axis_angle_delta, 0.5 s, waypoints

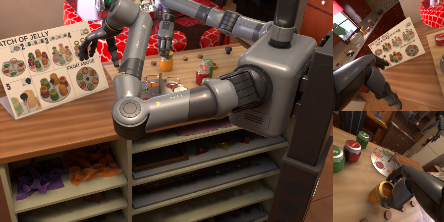R 638 -349 105, 1 -1 -100, -30 95 -1, 50, tips 17 16 124, 27 83 125, 6 82 124, -14 42 57. L 577 185 288, 0 0 -100, -100 0 0, 96, tips 17 13 122, 29 -106 123, 6 -107 125, -18 -107 121. Base. Camera -217 1118 870, 42 -73 -54, -85 -52 4

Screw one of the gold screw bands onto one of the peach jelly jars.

right position: 0.1 -0.1 -0.9; rotation: 0.00 0.02 -1.00 13.1; gripper: 3.6; thumb: 0.3 2.9 -0.7; index: -0.1 -1.6 -0.2; middle: 0.0 -1.4 -0.3; ring: 0.0 -0.1 0.1
left position: 0.1 -0.1 0.0
base: 0.0 0.0 -0.1
